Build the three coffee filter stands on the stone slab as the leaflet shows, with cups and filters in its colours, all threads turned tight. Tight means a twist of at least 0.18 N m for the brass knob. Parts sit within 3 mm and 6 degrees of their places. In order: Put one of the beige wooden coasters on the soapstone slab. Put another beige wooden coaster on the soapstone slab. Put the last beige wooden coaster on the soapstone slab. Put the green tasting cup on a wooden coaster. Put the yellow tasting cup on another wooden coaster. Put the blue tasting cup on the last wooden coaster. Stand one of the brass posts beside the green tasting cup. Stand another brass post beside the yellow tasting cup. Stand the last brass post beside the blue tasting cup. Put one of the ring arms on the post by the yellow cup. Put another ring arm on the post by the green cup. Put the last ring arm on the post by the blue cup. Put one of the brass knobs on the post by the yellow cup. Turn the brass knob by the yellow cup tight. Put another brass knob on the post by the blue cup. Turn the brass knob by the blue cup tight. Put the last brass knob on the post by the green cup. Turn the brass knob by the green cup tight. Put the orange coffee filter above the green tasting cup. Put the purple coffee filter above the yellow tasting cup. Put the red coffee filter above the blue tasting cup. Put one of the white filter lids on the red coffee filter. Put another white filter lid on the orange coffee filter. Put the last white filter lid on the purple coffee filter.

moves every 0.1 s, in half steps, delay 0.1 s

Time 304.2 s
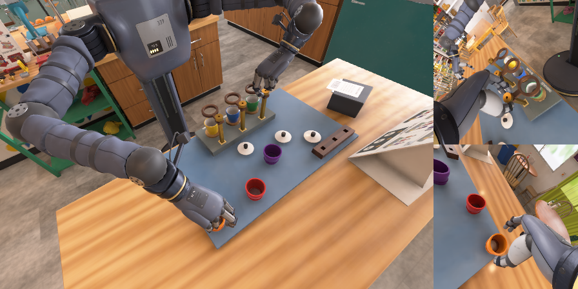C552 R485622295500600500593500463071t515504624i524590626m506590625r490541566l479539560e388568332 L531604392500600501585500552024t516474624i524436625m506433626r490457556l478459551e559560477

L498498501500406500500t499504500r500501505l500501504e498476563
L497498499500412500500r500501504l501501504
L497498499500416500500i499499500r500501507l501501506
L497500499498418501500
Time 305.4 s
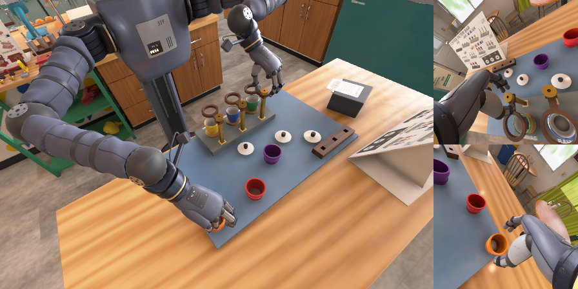C552 R485622295500600500593500462071t515504624i524590626m506590625r490541566l479539560e388569332 L530604391499600500413500550037t515479624i523427625m506427626r490460566l479461559e558552472

L498502501502444499500t500488500i500512500m500513500e481470442
L498500501503472498500t500495500i500505500m500506499
Lt501498499
L501500502501498502500t502492497i499502498m500504497r500500499l500500499
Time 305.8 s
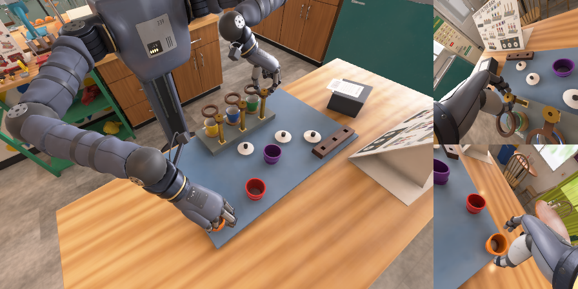C552 R485622295500600500593500462071t515504624i524590626m506590625r490541566l479539560e388569332 L530604391500600500402500517020t514472625i524437626m506438626r490460566l479461559e555548459

Lt502486496i499505498m500506497r500500497l501500497
L500500500500500500500t502485495i499506498m500507497
Li499507498r500500497
Lt501486496r500500497l501500498
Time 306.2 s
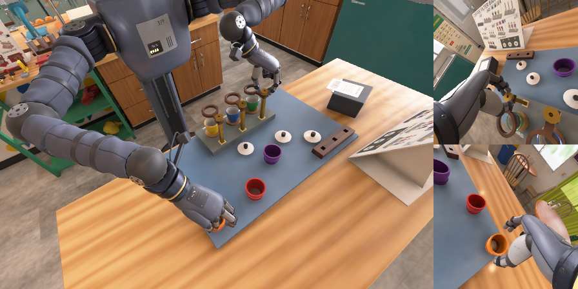C552 R485622295500600500593500463071t515504624i524590626m506590625r490541566l479539560e388569332 L530604391500600500401500517018t515470624i524436625m507438625r490460563l479461557e555548459

Ll500500498
L500498500500510500500r500500497l500500498
L500500500500532500500r500500497l500500498
L501500502500558500500e512496555
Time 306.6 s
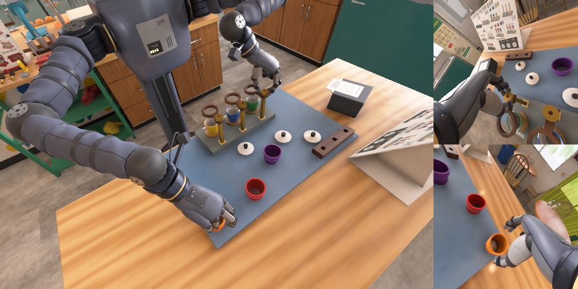C552 R485622295500600500593500462071t515504624i524590626m506590625r490541566l479539560e388569332 L530604391500600500403500523018t515470624i524437625m507438625r490460560l479461554e555548459

L500500504501582502500r500499498l500499498
L500500504501596502500
L501500502498602501500
L501500502498600501500r499499498l500499499e504514589
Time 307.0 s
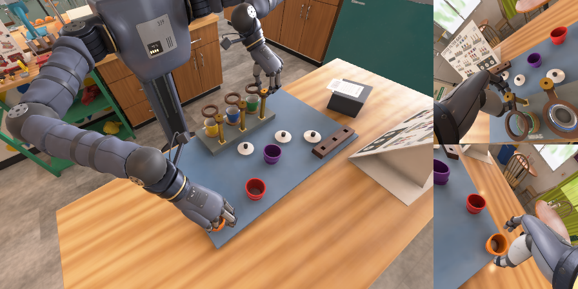C552 R485622295500600500593500463071t515504624i524590626m506590625r490541566l479539560e388569332 L530604392500600502435499576018t516470624i524437625m507438625r490459558l479460552e558550475

L501500502499592503500
L500500500499586503500
L500500500499584503500r500498499l500499499
L501500502499582503500
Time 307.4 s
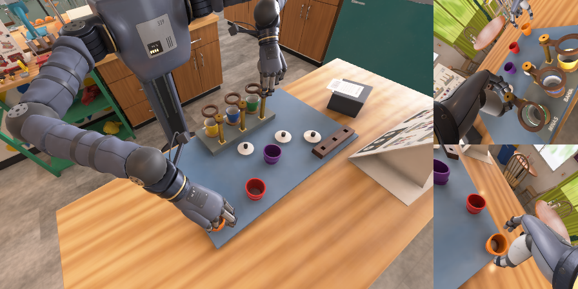C552 R485622295500600500593500462071t515504624i524590626m506590625r490541566l479539560e388569332 L530604392500600502505498600018t516470624i524437625m507438625r490458556l478459551e558553491

L503500501499582503500
L502500499499584503500
L500500500498586501500e504528461
L500500500500592500500
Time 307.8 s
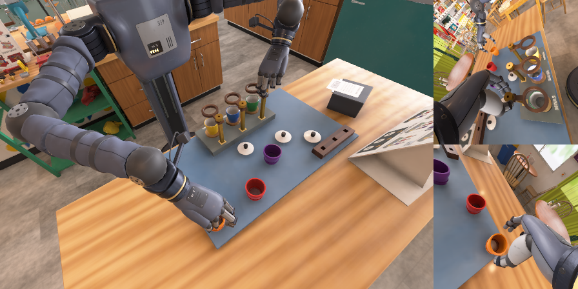C552 R485622295500600500593500462071t515504624i524590626m506590625r490541566l479539560e388569332 L531604392500600501563499578018t516470624i524437625m507438625r490457556l478458550e559558487

L502500499501596502500
L501500497501584502500
L499500498500564500500t500490497i499506498m499505498
L498498501500536500500t500497499i500502499m500502499
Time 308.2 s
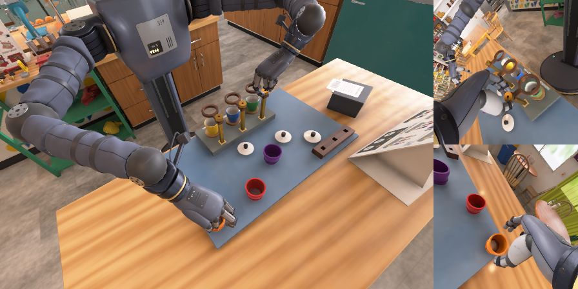C552 R485622295500600500593500462071t515504624i524590626m506590625r490541566l479539560e388569332 L531604391499600501595500532018t516470624i524437625m507438625r490457556l478458550e559561475

L499498503500506500500t500501500i500499500m500499500
L501500502500474500500t500502500i500498500m501498500e505490525
L501500502501446497500t500503500i500497500m500496500
L499500503501424497500t500504500i500496500m500496500
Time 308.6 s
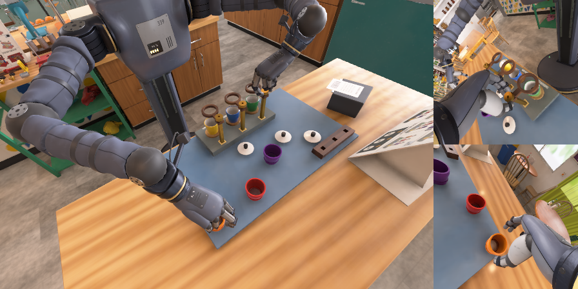C552 R485622295500600500593500463071t515504624i524590626m506590625r490541566l479539560e388569332 L531604391500600501593500536022t516472624i524435625m507437625r490457556l478458550e559561473

L498498501500408500500t500506500i500493500m500491500r500502504l500502504
L498498501498406501500t499505500l500501503
L498498501499410498500m500495500r500502507l501502506e498478554
L498500501499414498500r500500504l501501502
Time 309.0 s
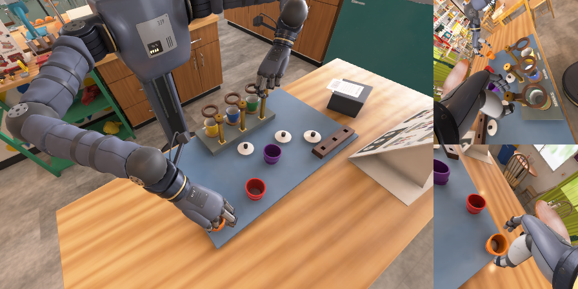C552 R485622295500600500593500463071t515504624i524590626m506590625r490541566l479539560e388569332 L531604392500600501551499586035t515478624i524428625m507428625r490459559l478459554e559558487

L497500499500418500500r500500502l501502503
L499500498500418500500r500500502l501501503
L499498498500414500500
L499498498499410498500r500500502
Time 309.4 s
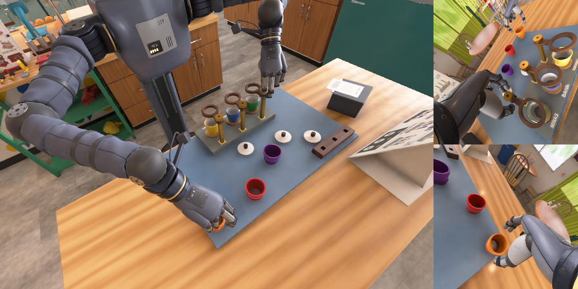C552 R485622295500600500593500462071t515504624i524590626m506590625r490541566l479539560e388569332 L530604392500600501491499600037t515479624i524427625m507427625r490459563l479461558e559555491

L499500498499404498500r500500502l500500501
L499500498500400500500
L499500498502398499500r500501501e492488399
L501500497502400499500t500496500i500503500m500505500
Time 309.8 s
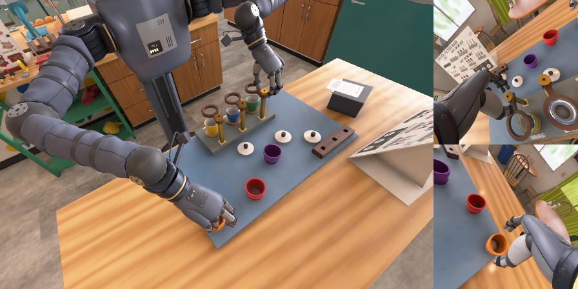C552 R485622295500600500593500462071t515504624i524590626m506590625r490541566l479539560e388568332 L530604392499600500428499569037t515479624i524427625m507427625r490459566l479461559e559554479

L499500498502414499500t500489500i500511500m500512500e479484409
L500500500503434498500t500489500m500512500e480474431
L501498502503464498500t500490500i500511500m500506500e485474460
L499500503502488499500t500502500i500505500m500501499
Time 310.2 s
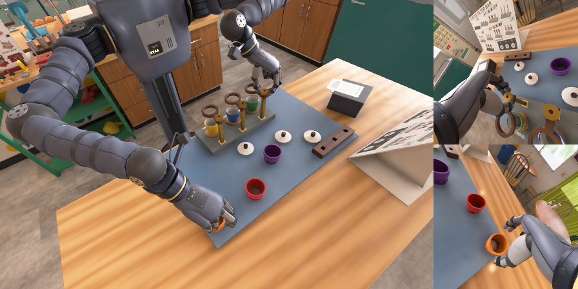C552 R485622295500600500593500462071t515504624i524590626m506590625r490541566l479539560e388569332 L530604391500600500402500519020t515472625i524437625m507436626r490460566l479461559e555550461

L499500503t500496498i500501499m499504498
Lt501490497i499502499m499507498r500499498l500499498
Lt502487497r500500497l501500497
Li499503499m500505498r500500497l501499497
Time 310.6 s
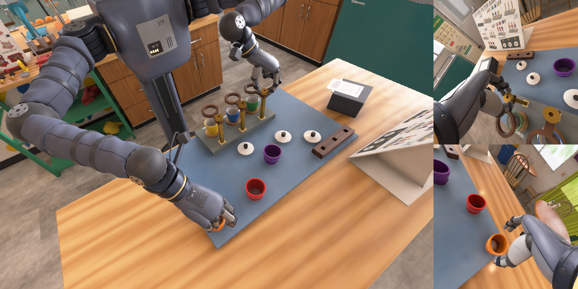C552 R485622295500600500593500462071t515504624i524590626m506590625r490541566l479539560e388569332 L530604391500600500401500517019t515472624i524438625m506438626r490459565l479461558e555548459

Lt501489497i499505498m500506497r500500497l501499497
Lr500500497
L500500500500504500500t500488497m500507498r500500497l500500498
L500500500500524500500r500500497l500500498
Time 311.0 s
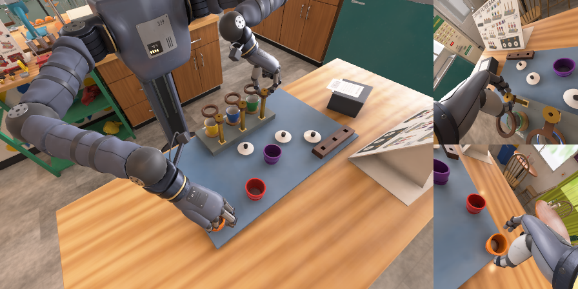C552 R485622295500600500593500462071t515504624i524590626m506590625r490541566l479539560e388569332 L530604391500600501402500517019t515471624i524438625m506438625r490460561l479460555e555548459

L500500500498550501500l500500498
L501502502498576501500r500499497l500499498
L500502504500592500500t500486496e519510595
L500500504500600500500i499506498m500507497l500499499
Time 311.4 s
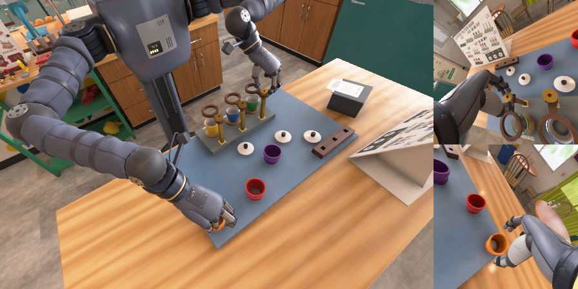C552 R485622295500600500593500463071t515504624i524590626m506590625r490541566l479539560e388569332 L530604391500600500418500557018t516471624i524438625m506438626r490459558l479460552e557549469

L501500502498600501500t500485495r499499499l500499499
L501502502498594501500t500485496e500510578
L501500502498588501500r500499499
L501500502499584503500e496498534
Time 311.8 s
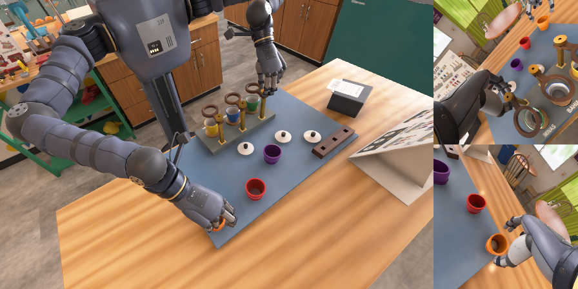C552 R485622295500600500593500463071t515504624i524590626m506590625r490541566l479539560e388569332 L530604392501600501477500597018t516471624i524437625m507438625r490458557l478458551e559552487

L502500499499580503500
L502500499501578502500
L502500499501580502500e504532479
L502500499500584500500
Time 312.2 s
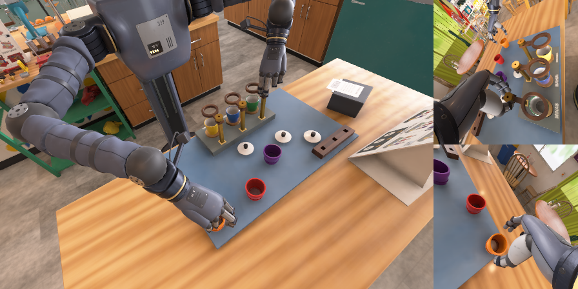C552 R485622295500600500593500462071t515504624i524590626m506590625r490541566l479539560e388569332 L531604392501600501536499593018t516471624i524437625m507438625r490458556l478458551e558553491

L503502501498590501500
L500500500500596500500
L499500498501590502500t498486496r499499499
L499500498501574502500
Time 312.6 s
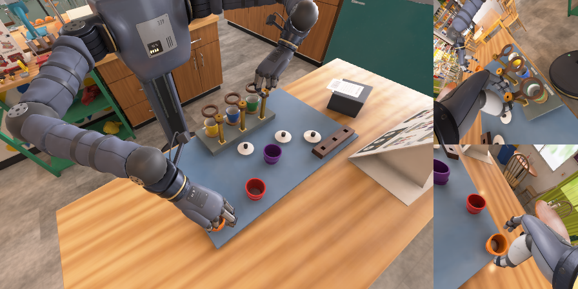C552 R485622295500600500593500462071t515504624i524590626m506590625r490541566l479539560e388569332 L531604392500600500586500550018t516471624i524437625m507438625r490458556l478458551e559559481

L500500500500548500500t499493498i500503499m500503499
L501500502499518498500t501500500i500499500m500499500r501501500
L501500502499482498500t501502500i500498500m500499500
L501500502502450499500t500503500i500497500m500497500
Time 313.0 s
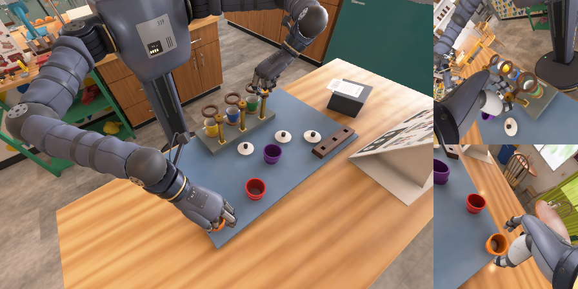C552 R485622295500600500593500462071t515504624i524590626m506590625r490541566l479539560e388569332 L531604391500600500596500530021t516472624i524436625m507437626r491458556l478458551e559561473

L501500502502426499500t500504500i500496500m500496500
L500500500500410500500t500507500i500492500m500490500r500501502l500501502e503482574
L498498501497404499500t500505500i500494500m500492500r499501506l500501503e499470567
L497498502497410499500r499501505l501503504
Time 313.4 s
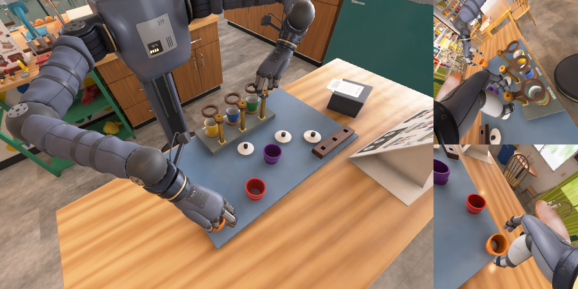C552 R485622295500600500593500463071t515504624i524590626m506590625r490541566l479539560e388569332 L531604392500600501567499575033t516477624i524430625m507430626r491459557l478459552e559559483

L497498502498418501500l501501505
L497500499500420500500r500500502l500500503
L499500498500420500500i500499500r500500502l500500503e498478501
L499500498500420500500r500500502
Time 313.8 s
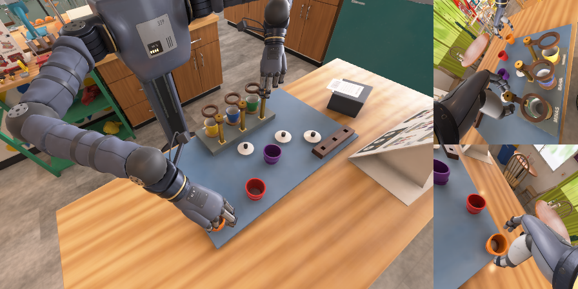C552 R485622295500600500593500462071t515504624i524590626m506590625r490541566l479539560e388569332 L531604392500600501510499599037t515479624i524428625m507427626r490459562l478460557e558555492

L497498499500416500500r500500502l500500502e500476468
L497500499500408500500r500500502
L499500498499402498500r500500502
L501502497502392499500l501500501e492484396
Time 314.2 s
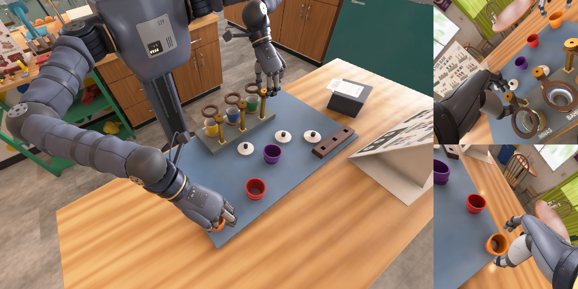C552 R485622295500600500593500462071t515504624i524590626m506590625r490541566l479539560e388569332 L530604392499600500448500585037t515479624i524427625m507427626r490460565l478461559e558550485

L501500497502390499500t500495500i500504500m500506499r500500501
L499500498502404499500t500488500i500511500m500513499e477484398
L497500499502428499500t499488500m500513500e480482427
L498498501502460499500t499490500i500511500m500505500
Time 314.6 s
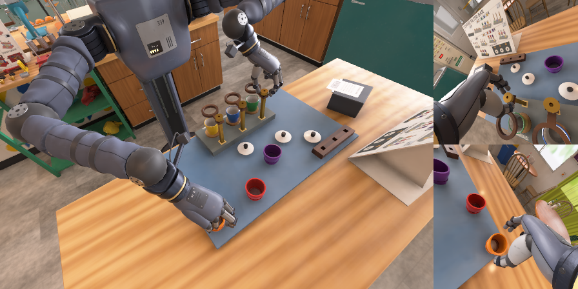C552 R485623295500600500593500462071t515504624i524590626m506590625r490541566l479539560e388569332 L530604391500600499404500528023t515472625i524434625m507435625r490460566l479461560e556547464

Lt500501499i500504500m499499499
Lt500497499i499500500m499503499
Lt501491497i499501499m499507498r500500499l500500499
Lt501486497i499503499m500508498r500500497l500500497
